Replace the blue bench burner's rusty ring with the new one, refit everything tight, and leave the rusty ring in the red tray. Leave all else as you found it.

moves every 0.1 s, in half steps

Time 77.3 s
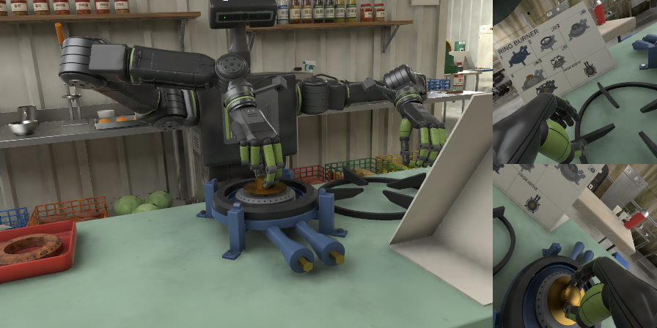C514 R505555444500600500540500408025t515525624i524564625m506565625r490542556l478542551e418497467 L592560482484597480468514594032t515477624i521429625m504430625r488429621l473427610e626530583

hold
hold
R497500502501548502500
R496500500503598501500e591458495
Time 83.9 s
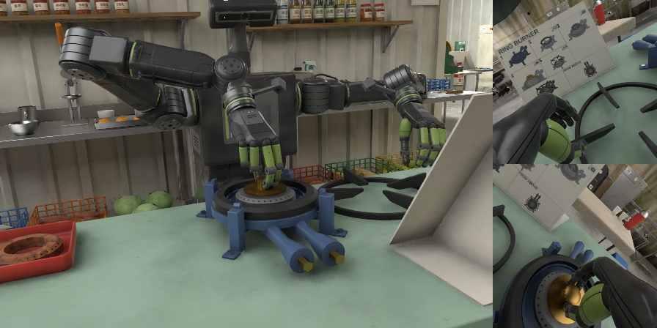C514 R505555444500600500540500408026t515526624i524567625m506566625r490541563l479540556e419493469 L592560482484597480468514594032t515477624i521429625m504430625r488429621l473427610e626530583

R498498501502548499500t502519495r500500497l501500498
R498498501503594501500t502513497i499492498m499494498r500500497l500500498e589460498
R500500500501614502500t503515497i498492498m499493498r500500497l500500498
R498500501499618503500t504517496i498491498m499492498l500500498
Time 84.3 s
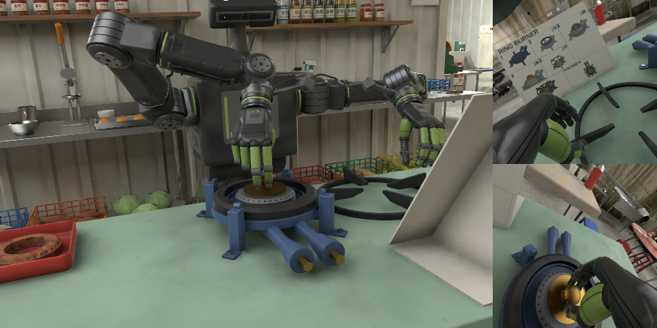C514 R505555444500600500475500403025t513526624i524566625m506566625r491540560l479540554e434487469 L592560483484597480468514594032t515477624i521429625m504430625r488429621l473427610e626530583

R497500499500620500500t505519495i498490497m500491497r500501497l500501498e609488503
R495500498500620500500l500501498
R496500500501620502500t506519495
R496502500501618502500r499501499l500501499
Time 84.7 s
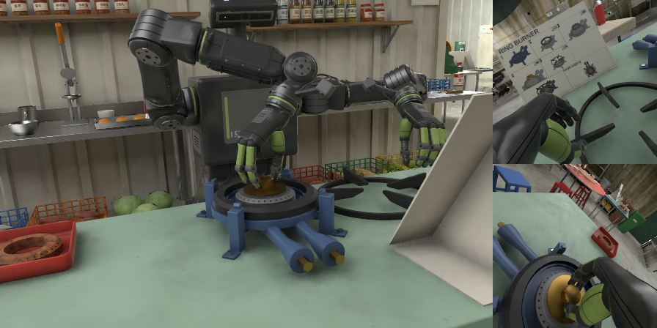C514 R504555444500600500409500458025t514526624i524566625m506565625r491541557l479541552e454487469 L592560483484597480468514594032t515477624i521429625m504430625r488429621l473427610e626530583

R496502500501618502500e557528495
R494502501500620500500
R494502501500620500500r500501499
R494502501502620499500
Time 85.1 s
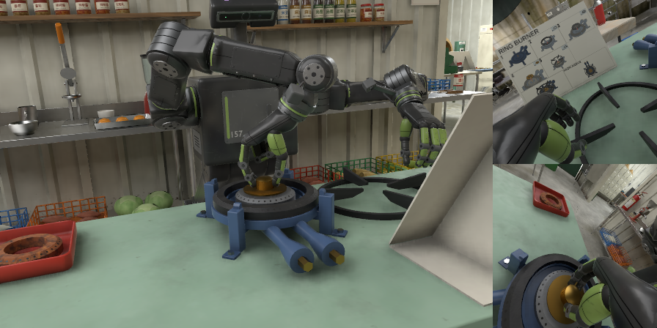C514 R505555445500600499410501543025t514525624i524565625m506564625r490542556l478542551e463494467 L592560482484597480468514594032t515477624i521429625m504430625r488429621l473427610e626530583

R494502501502618499500e494524485
R496502500501618502500
R496502500501618502500
R496502500500618500500e426512482
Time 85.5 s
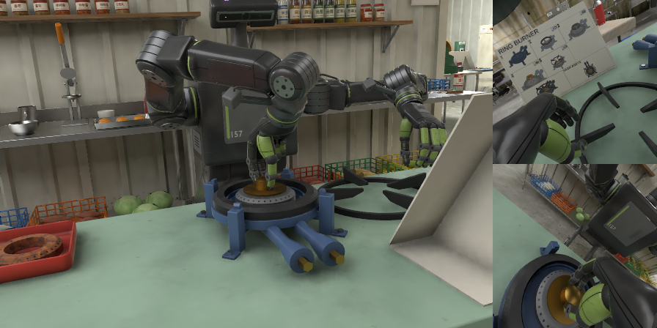C514 R505555445500600499474501597025t514525624i524565625m506564625r490543556l478542551e459497464 L592560482484597480468514594032t515477624i521429625m504430625r488429621l473427610e626530583

R494502501499620498500t506520494m500493497
R496502500501620497500
R496500500502620499500e393488510
R496500500502618499500
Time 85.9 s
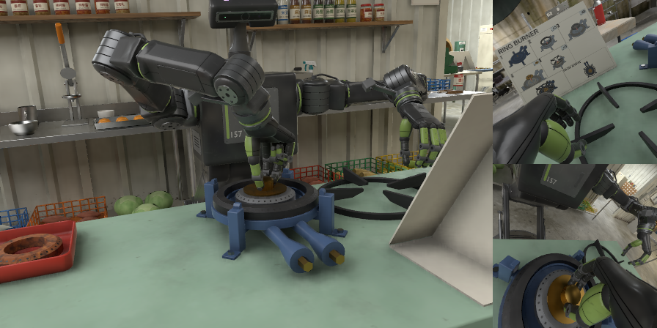C514 R505555444499600499558501581025t514526624i524566625m506565625r490543556l478542551e438496464 L592561482484597480468514594032t515477624i521429625m504430625r488429621l473427610e626530583

R496500500501618497500e395480529
R496498500501618497500
R496498500501618497500
R496498500499610498500i497489497
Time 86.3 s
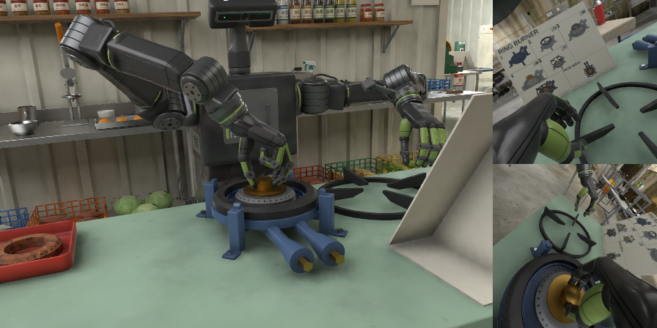C514 R505556444499600500600501508025t515526624i524567625m506565625r490543556l478542551e421487472 L591560482484597480468514594032t515477624i521429625m504430625r488429621l473427610e626530583

R496496500499570498500
R497496502499526498500
hold
hold
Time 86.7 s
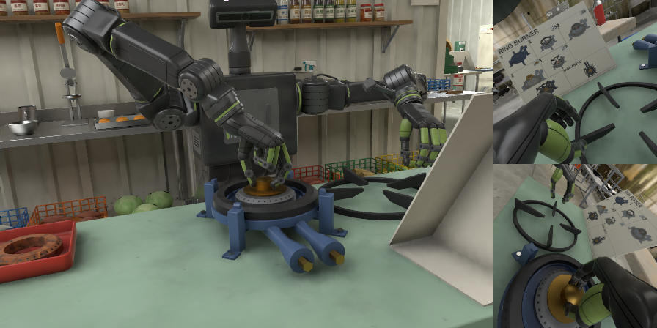C514 R505556444500600500599500488025t516526624i523567625m506565625r490543556l478542551e421479479 L592560482484597480468514594032t515477624i521429625m504430625r488429621l473427610e626530583

Rt504514496i499491498m500494498
R498494501t501505499i500497499m500498499
R498490501t500499500i500501500m500501500
R498490501500492500500t500497500i500503500m500503500
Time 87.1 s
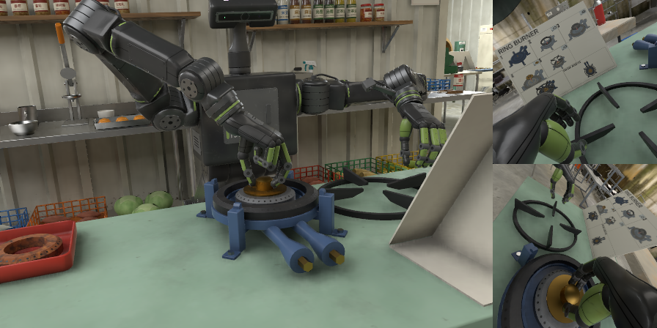C514 R505555444500600500599500488029t516524624i523569625m506567625r490543556l478542551e421479479 L592560482484597480468514594032t515477624i521429625m504430625r488429621l473427610e626530583

R499492503500452500500t500495500i499505500m500505500
R497498504501410502500t499495500i500506500m500507500r500500503l501498502
R496502500501390502500t499496500i500503500m500506500r500499504l501497503
R497502499501384502500t499499500m500503500r500498507l500498505
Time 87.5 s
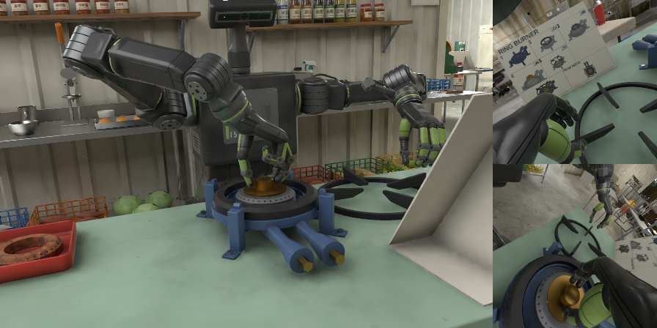C514 R505554444500600499585501552041t516519624i523574625m506574625r490542559l479539554e422492469 L591560482484597480468514594032t515477624i521429625m504430625r488429621l473427610e626530583

R499500503500382500500r500499504e588544457
R498500505502382499500r500501503l500500502
R497500504501382502500r500500502l501500502
R495502503499382503500
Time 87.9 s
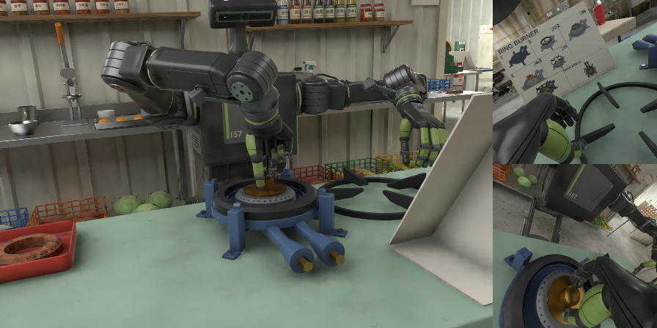C514 R505554444501600499514501599040t515519624i523574625m506574625r490541564l479539557e442501461 L592560482484597480468514594032t515477624i521429625m504430625r488429621l473427610e626530583

R497500502499382503500r500500502l500500502
R497500502499382503500r500500502l500500502e587494513
R497500502499382503500r500499501e579460531
R497498502499382503500r500499501e562448536
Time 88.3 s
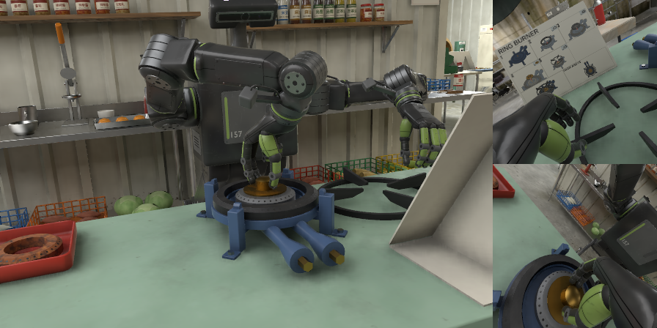C514 R504555445501600500433501574040t515519624i523574625m506574625r490541566l479539559e460499464 L592560482484597480468514594032t515477624i521429625m504430625r488429621l473427610e626530583

R496496500499382503500
R496496497498382501500
R496498497498384501500e488466516
R497498499498384501500
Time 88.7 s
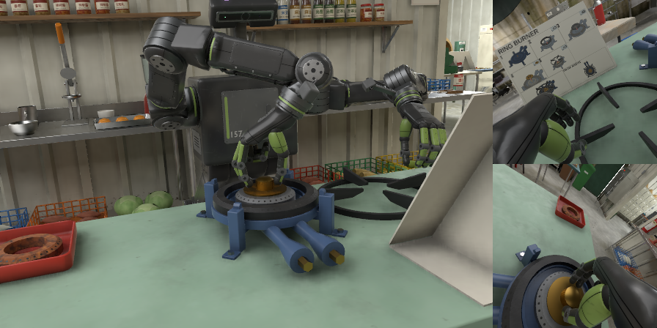C514 R504555444500600500400500496040t515519624i523574625m506574625r490540566l479539559e462491468 L592560482484597480468514594032t515477624i521429625m504430625r488429621l473427610e626530583

R498496501500384500500
R500496500500384500500
R500498500500384500500e431480504
R501500502500384500500t500505500i501495500m500495500
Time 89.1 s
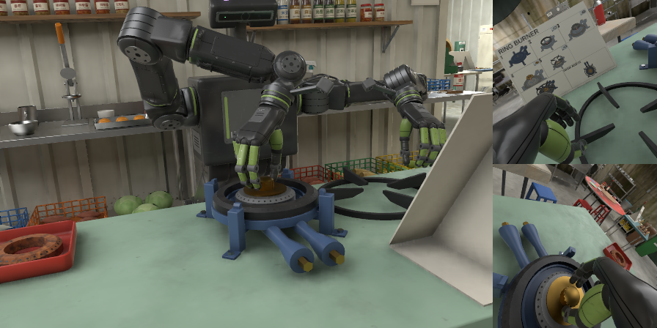C514 R504555444500600500439500421040t515520624i523573625m506574625r490540566l479539559e449486469 L592560482484597480468514594032t515477624i521429625m504430625r488429621l473427610e626530583

R499500503499384498500
R498500501499384498500i500495500m500495500
R498500501499386498500t500499500i500495500m500495500e391530502
R498502501499394498500i500495500m500495500
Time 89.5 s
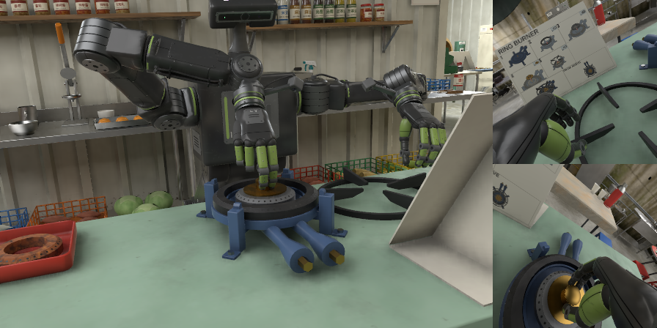C514 R505555444500600500521500402030t515523624i524567626m506568625r490540566l479539559e427489469 L591560482484597480468514594032t515477624i521429625m504430625r488429621l473427610e626530583

R498500501497432499500i500495500m500495500
Rt500504499i499498499m500499499
R498498501502498499500t501513498i499495498m500496498r500500498l500501498
Rt501520495i498492497m500493496r500500497l501500497
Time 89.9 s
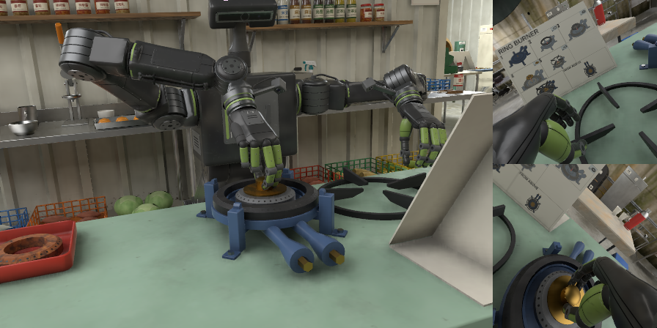C514 R505555444500600500541500409027t515524624i524566625m506566625r490540565l479539558e419493469 L592560482484597480468514594032t515477624i521429625m504430625r488429621l473427610e626530583

R498498501t502519495i499490497m500491496l501500497
R498498501500508500500t502519495i499489497m500490496r500500497l501501498
R498498501500548500500m500491497r500500497l501500498
R498500501502594499500t502512497i499492498m500494498r500500497l500500498e589460498
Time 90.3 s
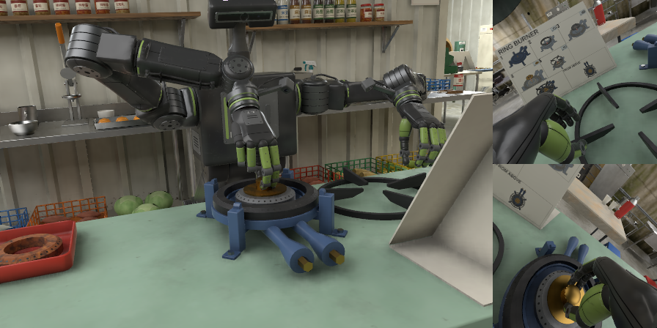C514 R505556444500600500517500401026t514525624i525565625m507566625r490540561l479540555e423492469 L591560482484597480468514594032t515477624i521429625m504430625r488429621l473427610e626530583

R497500499501614502500t502515497i498492498m499493498r500500497l500500498
R497500499501618502500t503517496i498491498m499491497r500500497l500500498
R496500500501618502500t504519495i498490497l500501498e607490502
R494502501501618502500r500501498l500501498
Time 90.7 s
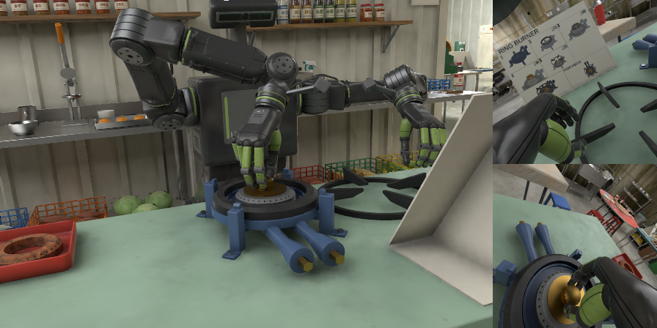C514 R504555444500600500436500424026t514525624i524565625m506565625r491540558l479540553e445486469 L592560483484597480468514594032t515477624i521429625m504430625r488429621l473427610e626530583

R494502501501618502500
R496502500500618500500r499501499l500501499
R496502500500618500500e557526495
R494502501501618502500r499501499l500501499
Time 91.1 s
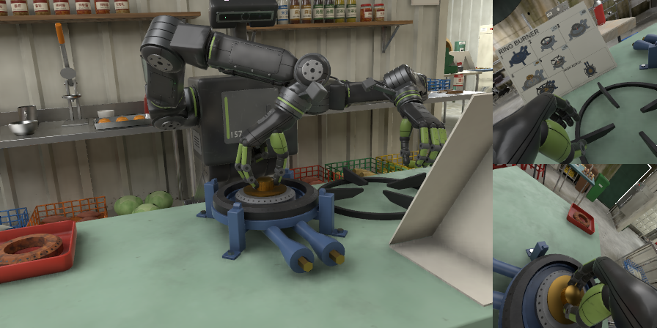C514 R505555444500600499400500501026t514524624i524564625m506565625r490541557l478541551e460490468 L592560482484597480468514594032t515477624i521429625m504430625r488429621l473427610e626530583

R495502503501616502500
R495502503500616500500
R495502503502618499500t504520494r500502499e492524486
R497502502502618499500
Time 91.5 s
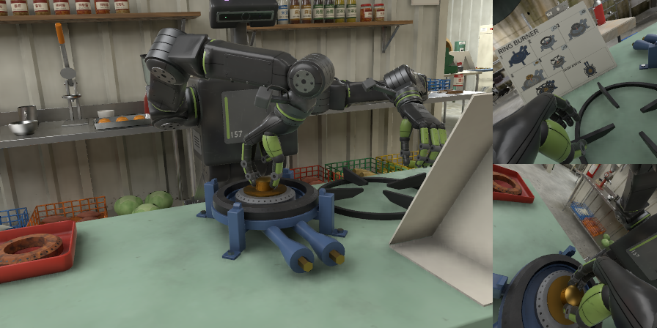C514 R505555445500600500436500577026t514524624i524564625m506564625r490543556l478542551e463496466 L592561482484597480468514594032t515477624i521429625m504430625r488429621l473427610e626530583

R497502502500618500500
R497502502499618498500e425512480
R496502500501618497500
R496502500501618497500
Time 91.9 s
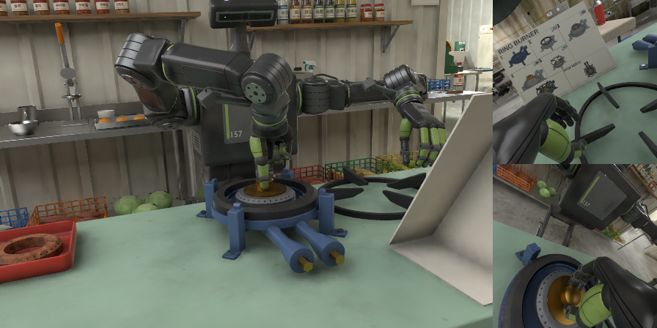C514 R505555445499600500518501598026t514524624i524564625m506564625r490543556l478542551e449498462 L592560482484597480468514594032t515477624i521429625m504430625r488429621l473427610e626530583

R497502499499618498500e393484510
R497500499499618498500
R496500497500618496500e394482528
R496500497500618496500
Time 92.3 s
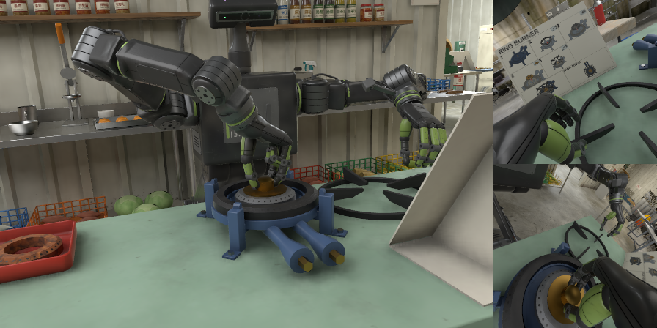C514 R505556445499600500588501548026t515525624i524565625m506565625r490543556l478542551e427494466 L592560483484597480468514594032t515477624i521429625m504430625r488429621l473427610e626530583

R496498497498616497500
R497498499498608497500
R496498500498568497500
hold
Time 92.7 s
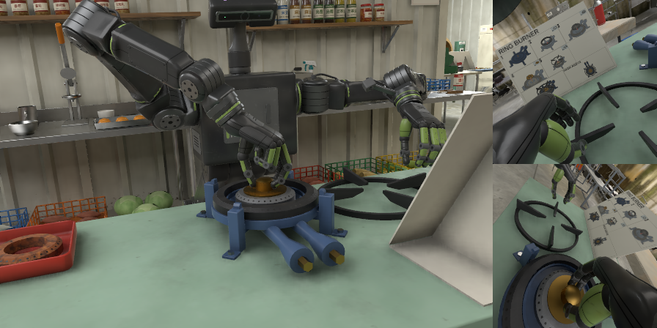C514 R505556444500600500599500488026t515525624i524565625m506565625r490543556l478542551e420480478 L592560483484597480468514594032t515477624i521429625m504430625r488429621l473427610e626530583

hold
hold
R497496499t503515497i499492498m500494498
R497494499t501505499i499497499m500498499
R497492499500502500500t500499500i500501500m500501500
